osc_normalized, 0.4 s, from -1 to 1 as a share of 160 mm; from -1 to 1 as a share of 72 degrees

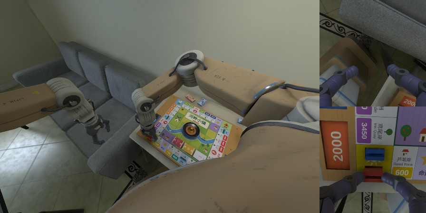R 337 -112 43, 0 0 -100, -91 -41 0, 25, tips 0 -20 145, 0 21 146. L 427 94 116, 0 0 -100, 79 -62 0, 43, tips 0 30 146, 0 -30 147. Base. Camera 87 -38 640, 55 -31 -78, -49 -87 0

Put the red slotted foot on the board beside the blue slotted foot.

[-0.005, -0.003, -0.027, 0.000, 0.001, -0.007, 0.85, 0.000, 0.000, 0.000, 0.000, 0.000, 0.000, 0.000, 0.000, 0.000, 0.000, 0.000, 0.000, 0.31, 0.000, 0.000, 0.000, 0.000, 0.000, 0.000, 0.000, 0.000, 0.000]
